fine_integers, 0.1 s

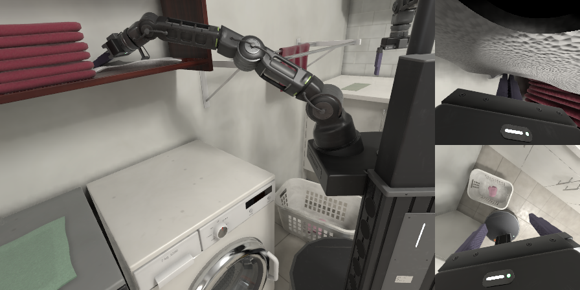R 434 -197 1143, 0 0 -100, 0 -100 0, 110. L 106 1004 1325, 12 92 -38, -99 13 -1, 4. Camera -745 458 1377, 89 14 -43, 11 -99 -10
43393,-19687,114341,31405,7,11,11000,10555,100405,132494,-13786,15571,9193,364

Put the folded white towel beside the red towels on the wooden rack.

43385,-19679,114345,31414,7,19,11000,10557,100330,132638,-13739,15543,9242,682
